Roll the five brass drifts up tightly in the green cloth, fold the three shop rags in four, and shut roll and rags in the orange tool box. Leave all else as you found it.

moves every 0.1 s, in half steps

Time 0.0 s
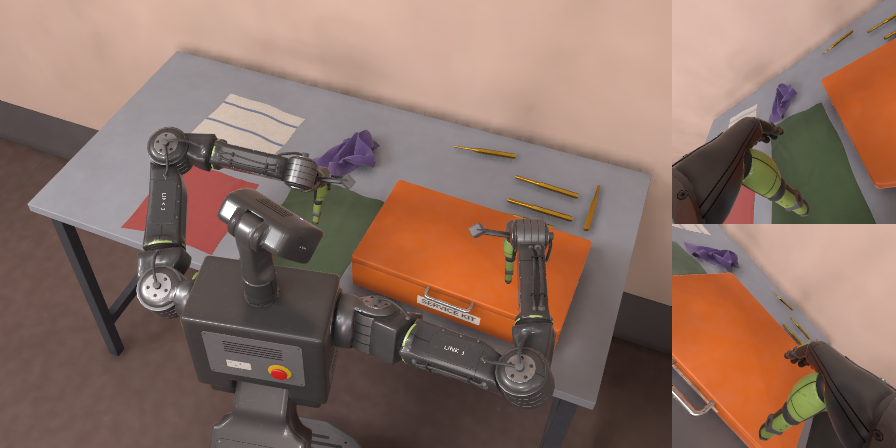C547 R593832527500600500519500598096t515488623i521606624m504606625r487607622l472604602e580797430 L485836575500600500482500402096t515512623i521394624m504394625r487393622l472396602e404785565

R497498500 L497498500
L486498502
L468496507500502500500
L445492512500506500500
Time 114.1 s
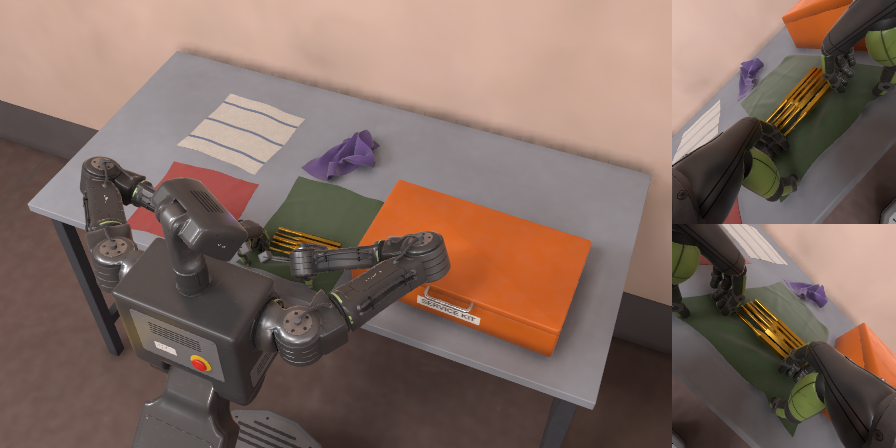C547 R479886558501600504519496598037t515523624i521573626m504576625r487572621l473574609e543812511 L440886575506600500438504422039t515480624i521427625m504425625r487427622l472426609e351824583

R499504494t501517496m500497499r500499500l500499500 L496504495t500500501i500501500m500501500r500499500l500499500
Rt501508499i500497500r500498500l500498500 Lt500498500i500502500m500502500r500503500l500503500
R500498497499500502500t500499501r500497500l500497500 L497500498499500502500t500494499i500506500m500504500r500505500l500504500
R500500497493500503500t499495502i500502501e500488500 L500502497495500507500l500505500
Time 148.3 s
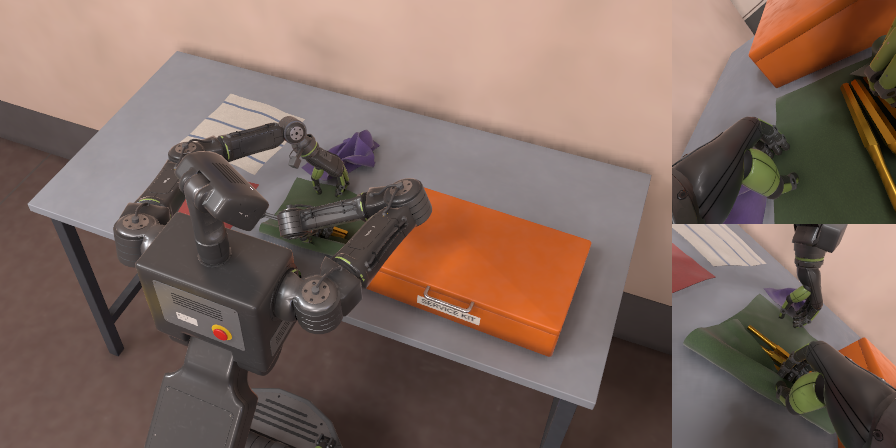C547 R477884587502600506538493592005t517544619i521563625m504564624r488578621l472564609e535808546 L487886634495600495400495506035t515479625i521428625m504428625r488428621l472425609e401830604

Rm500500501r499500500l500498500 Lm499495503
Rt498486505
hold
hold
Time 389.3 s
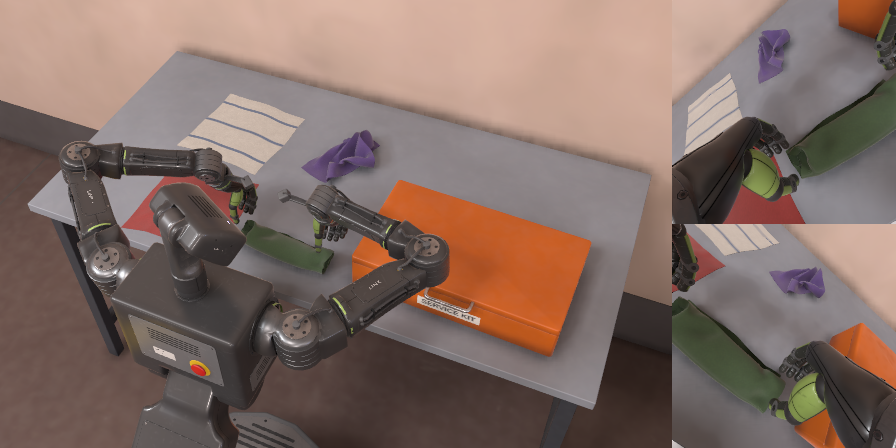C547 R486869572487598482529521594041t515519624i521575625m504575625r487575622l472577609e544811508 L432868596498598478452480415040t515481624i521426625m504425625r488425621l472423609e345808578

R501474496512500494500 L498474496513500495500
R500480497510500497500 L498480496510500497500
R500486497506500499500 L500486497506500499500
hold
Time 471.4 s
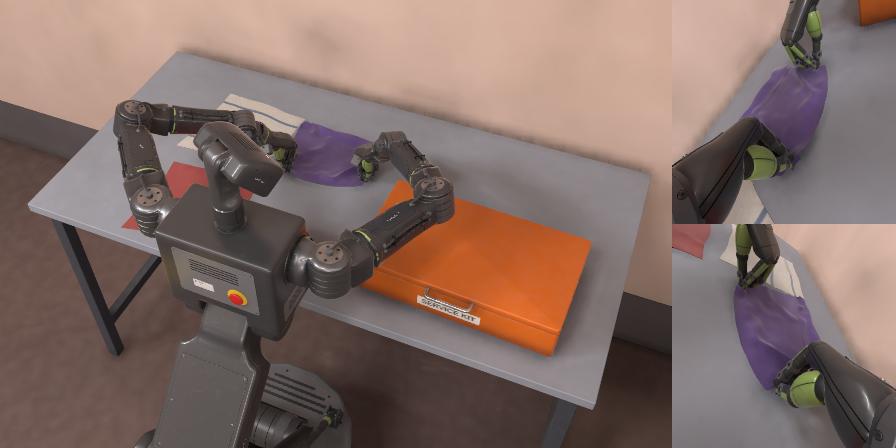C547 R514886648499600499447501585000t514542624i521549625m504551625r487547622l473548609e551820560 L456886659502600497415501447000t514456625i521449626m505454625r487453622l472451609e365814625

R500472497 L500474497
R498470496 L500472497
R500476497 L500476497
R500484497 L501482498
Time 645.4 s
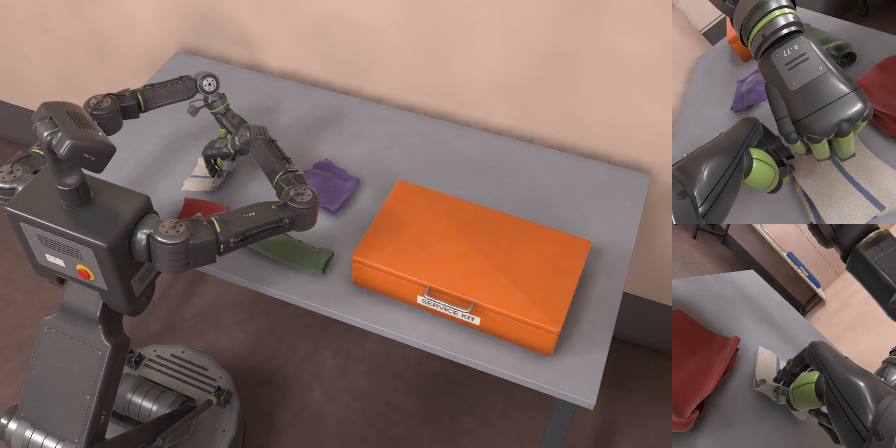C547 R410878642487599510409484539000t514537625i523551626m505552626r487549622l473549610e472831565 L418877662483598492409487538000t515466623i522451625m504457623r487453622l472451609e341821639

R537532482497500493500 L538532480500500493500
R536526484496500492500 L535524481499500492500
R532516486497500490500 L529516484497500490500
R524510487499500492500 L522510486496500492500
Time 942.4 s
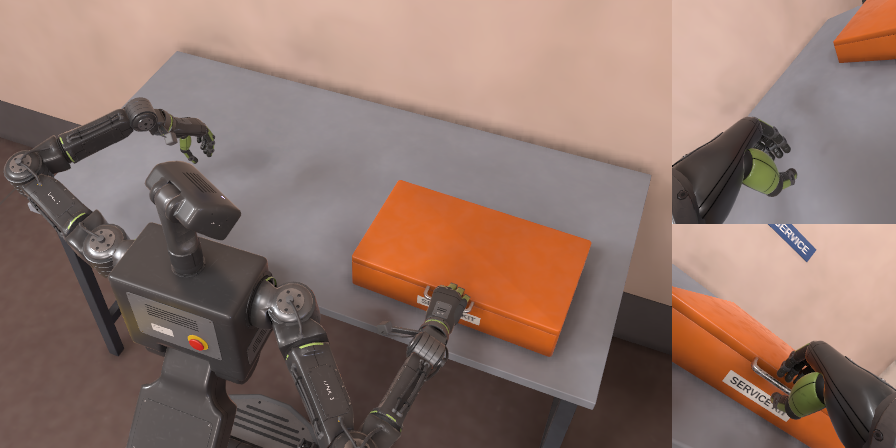C547 R558862516522582553531442575024t515527625i521566626m504566625r487566621l472569609e504832407 L404842624510599501422509438024t515473624i521434625m504434625r488433622l472431609e315810574

R495484489
R496484492
R496488495
R500492497
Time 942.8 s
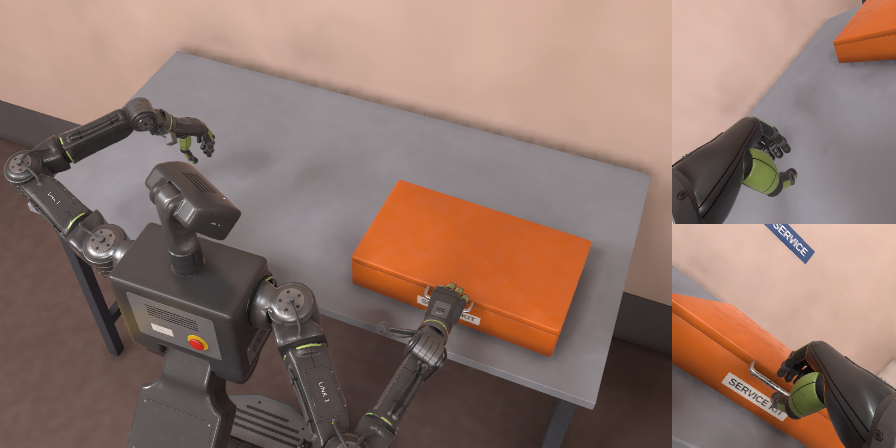C547 R557859514522582553531442575024t515527625i521566626m504566625r487566621l472569609e501832406 L404842624510599501422509438024t515473624i521434625m504434625r488433622l472431609e315810574

hold
hold
hold
R498486506496500502500t500489500i500511500m500511500r500511500l500511500 Lt500513500i500488500m500487500r500489500l500488500
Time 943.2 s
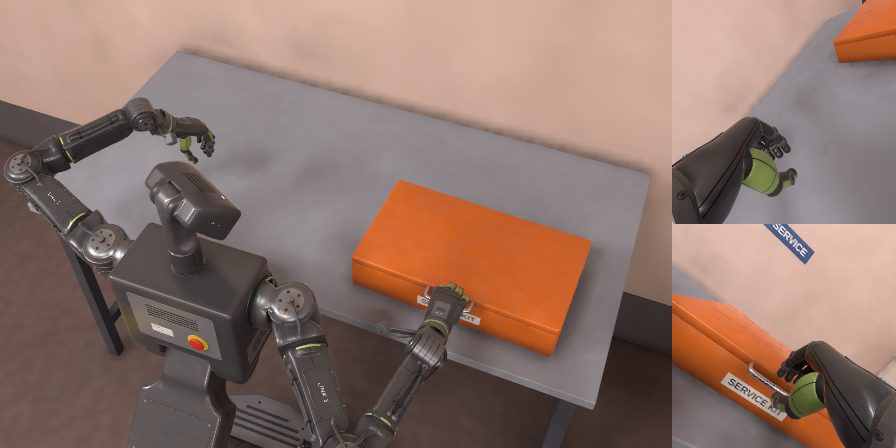C547 R557859513522582553531442576024t515527625i521566626m504566625r487567621l472569609e500832406 L404842624510599502422509438024t515473624i521433625m504433625r488432622l472431609e315810574

R497472515492500504500t500482500i500518500m500517500r500513501l500518500 Lt500518500i500482500m500483500r500484500l500483500
R493460524488500504500m500516500r500513500e539442508 Lm500485500r500485500
R489450529485500507500r500510500 Ll501493500
R485446531485500507500 Lt500503500l500497500
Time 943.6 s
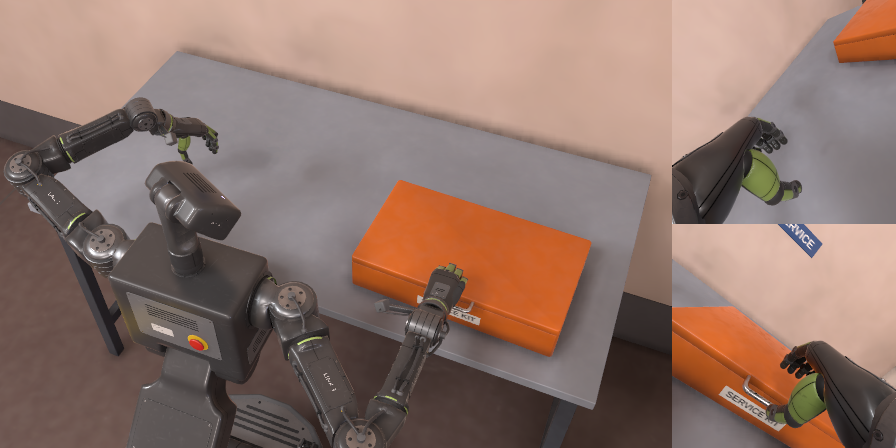C547 R555849518518587545533451581058t515510625i521583626m504584626r487583622l472586609e508821408 L404842624510599502422509438059t515490624i521416625m504416625r488416622l472414609e315810574

R484446530484500506500 Ll500499500
R479448527487500505500
R477450526487500505500
R473452525489498505500
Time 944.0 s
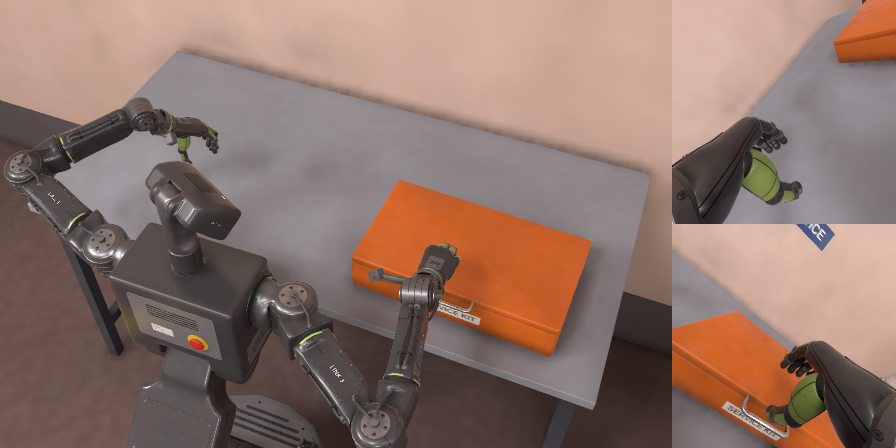C547 R551840523515592536535460585059t515509625i521584626m504584626r487585622l472586609e517815412 L404842624510599501422509438060t515491624i521416625m504416625r488416622l472413609e315810574

R469452527489498505500e544490528
R466454527489498505500
R464456526489498505500
R465462522490498503500
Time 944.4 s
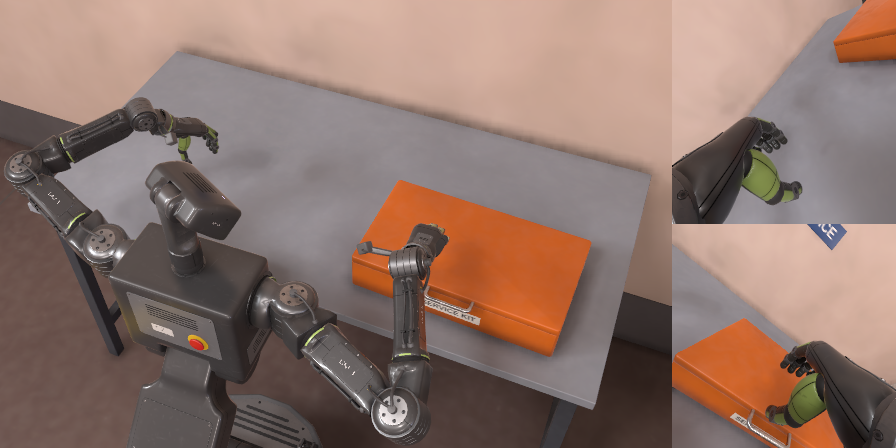C547 R543829529511595528535469589060t515509625i521584626m504584626r487585622l472586609e527812420 L404842624510600501422509438060t515491624i521416625m504416625r488416622l472413609e315810574

R469468520490498503500
R475476514
R481482509496498502500
R490490503
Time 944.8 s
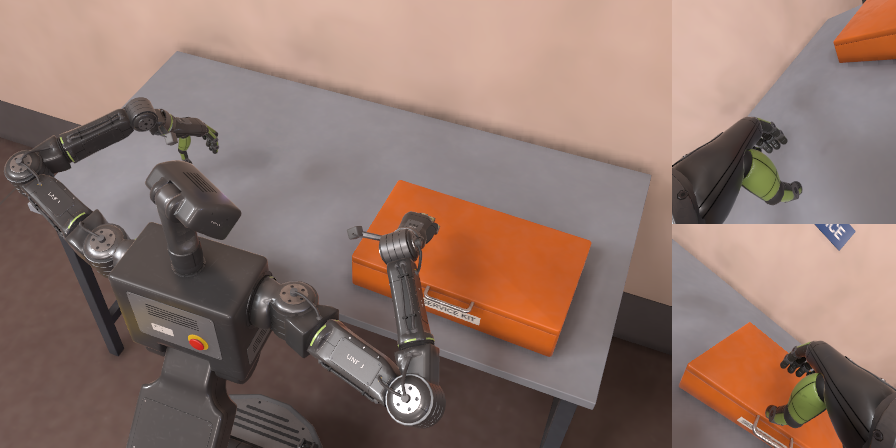C547 R538825531509597524534474590060t515509625i521584626m504584626r487585622l472586609e533811426 L404842624510600501422509438060t515491624i521416625m504416625r488416622l472413609e315810574

hold
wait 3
L499500502
L500502503
hold
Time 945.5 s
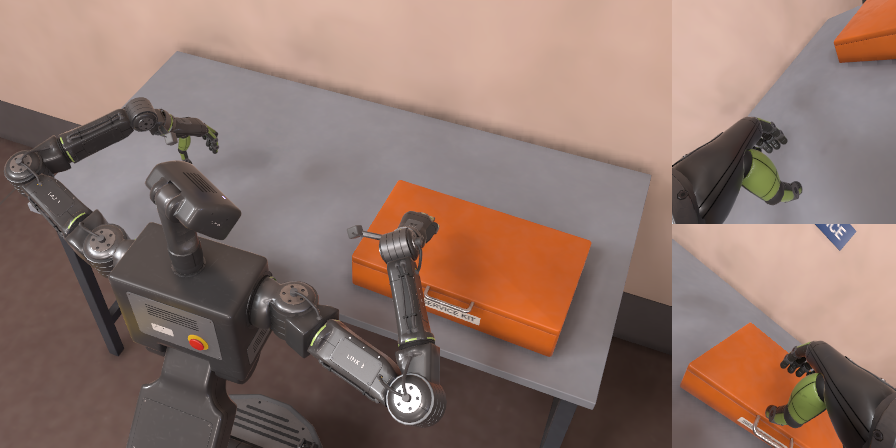C547 R538825531509597524534474590060t515509625i521584626m504584626r487585622l472586609e534811426 L404842624510599501422509438060t515491624i521416625m504416625r488416622l472413609e315810574

L500500500
hold
hold
hold
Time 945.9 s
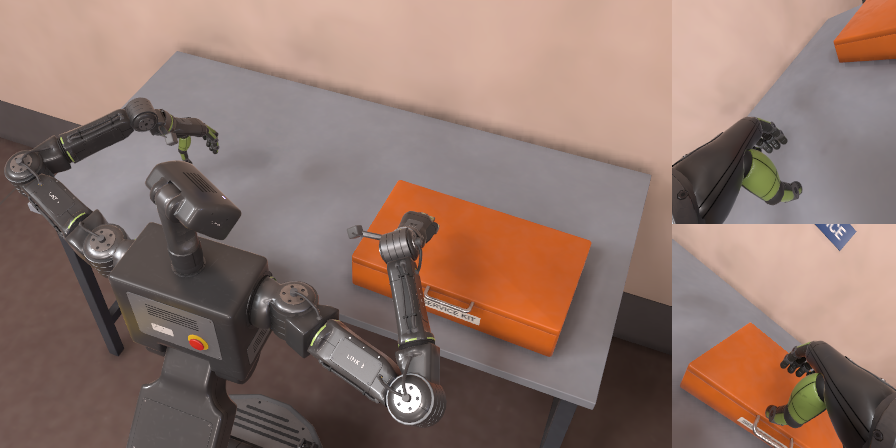C547 R538825531509597524534474590060t515509625i521584626m504584626r487585622l472586609e534811426 L404842624510600501422509438060t515491624i521416625m504416625r488416622l472413609e315810574

hold
hold
hold
hold
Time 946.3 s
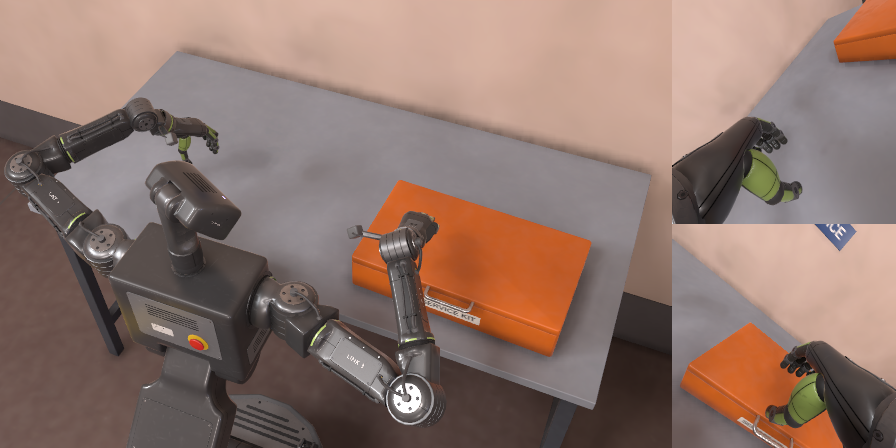C547 R538825531509597524534474590060t515509625i521584626m504584626r487585622l472586609e534811426 L404842624510599501422509438060t515491624i521416625m504416625r488416622l472413609e315810574

done
